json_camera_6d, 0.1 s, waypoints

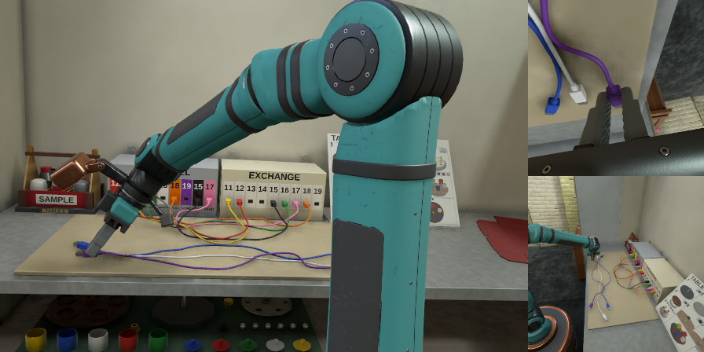R -341 144 900, -61 79 1, 24 20 -95, 14. Camera 381, 6 -98 -19
{"arm": {"position": [-0.341, 0.144, 0.900], "rotation": [0.756, 0.577, 0.310, 0.237, 0.199, -0.951], "gripper": 0.014}}

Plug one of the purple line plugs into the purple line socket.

{"arm": {"position": [-0.312, 0.101, 0.961], "rotation": [0.777, 0.628, 0.041, -0.099, 0.186, -0.978], "gripper": 0.000}}
